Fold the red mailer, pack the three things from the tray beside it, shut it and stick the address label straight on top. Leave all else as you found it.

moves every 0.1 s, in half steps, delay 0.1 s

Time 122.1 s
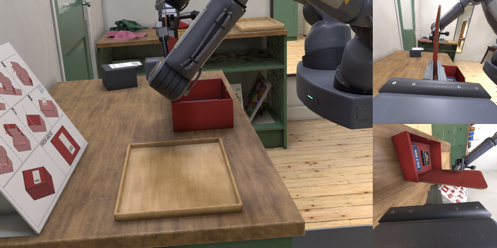C518 R487557609504547412503412453000e541481638 L486555554498499600600500502008e539496493

R540502456
R537500454
R536502464 L506500500498496506500
R535508480504500500500 L518500501499496520500
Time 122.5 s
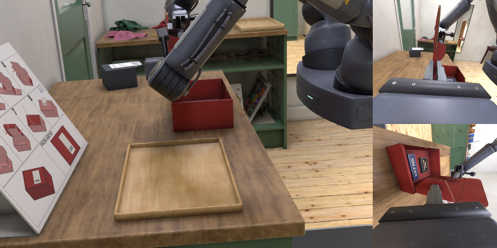C518 R495558601505547412503412453000e546475635 L486555554498499600600500502008e539496493

R532514496508500500500 L528502502498496532500
R530516500510498499500 L532504502498496536500
R528520502510498501500 L532506502498496538500
R526522503508500502500 L532508502498496538500
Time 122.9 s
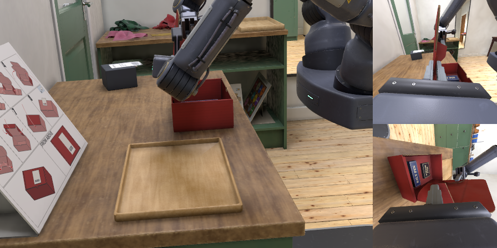C518 R502561599505551414503414449000e549472634 L491555554497500600598519503008e541494492

R526524503508500500500 L532510504498498538500
R524526501510500499500 L530512504498498536500
R522526501510500501500 L530514504498498536500
R520528501510498501500 L530516502498498538500
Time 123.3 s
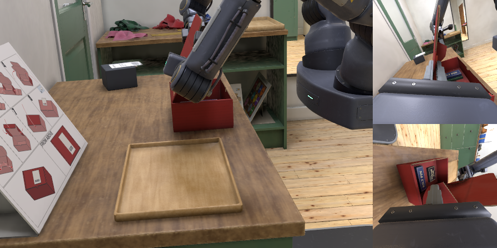C518 R507566599504557418503418443000e550471633 L497558554497500600590544503008e543493489

R518528501508498500500e491504486 L528518502498500538500
R516530501508500500500e489506485 L526518503498500536500
R512532501510500501500 L526520503498500536500
R510532501510500501500 L524522503498500536500
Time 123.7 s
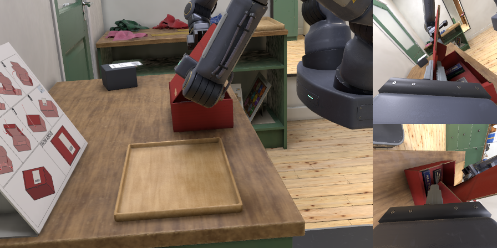C518 R510572599504562422503421438000e550471631 L503562555496501600575567502008e544494487

R509522516508500502500 L520518503500500530500
R507502548504504504500
R506472562505512510500 L504500502500500504500
R510444543507520518500 L502498502
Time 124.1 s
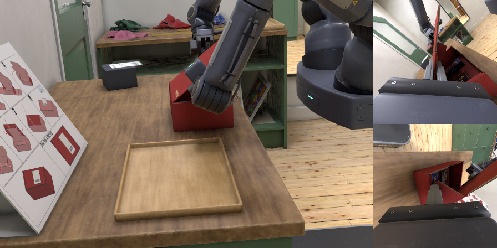C518 R512577604502566425504425434000e549472632 L506565555496501600560580502008e544496485

R515426517507526522500
R516420507507530524500
R514418501507530524500
R510410493509530526500
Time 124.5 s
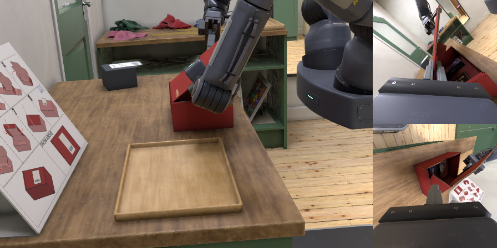C518 R514563610479569430502429430000e570459638 L506565555496501600560580502008e544496485

R507412482509528524500
R504424466507524520500
R505442446505518516500
R508468421503510510500
